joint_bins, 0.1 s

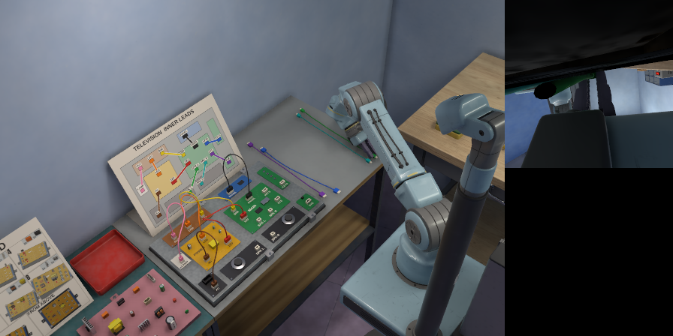R joints 25 68 -11 72 -46 106 -57, 449 -306 14, -79 6 -61, -8 -100 0, 10. Torso joints 574. Base. Camera -267 877 1343, 53 -46 -71, -71 -70 -7

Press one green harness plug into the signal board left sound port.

128 122 128 129 127 130 125 1 128 128 128 128
